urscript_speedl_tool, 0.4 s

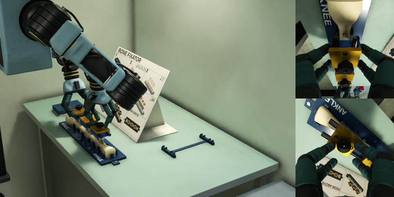R -171 683 1486, 3 100 8, -93 1 36, 34, tips 19 -25 131, 19 25 131, -19 24 131, -19 -23 131. L -277 710 1631, 18 94 -29, 85 -1 53, 47, tips 19 32 131, 19 -31 130, -19 -31 130, -19 32 131. Base. Camera 795, 0 37 93, 100 0 0

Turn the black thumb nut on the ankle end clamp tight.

speedl(in_tool([0.013, 0.032, -0.001, -0.17, 0.01, -2.05]), a=5) # right
rq_move(177) # right
set_thumb([0.000, 0.000, 0.000]) # right
set_index([0.000, 0.000, 0.000]) # right
set_middle([0.000, 0.003, -0.001]) # right
set_ring([0.000, 0.000, 0.000]) # right
speedl(in_tool([0.000, 0.000, 0.000, 0.00, 0.00, 0.00]), a=5) # left
rq_move(183) # left
set_thumb([0.000, 0.000, 0.000]) # left
set_index([0.000, 0.000, 0.000]) # left
set_middle([0.000, 0.000, 0.000]) # left
set_ring([0.000, 0.000, 0.000]) # left
set_base([0.000, 0.000, 0.000])
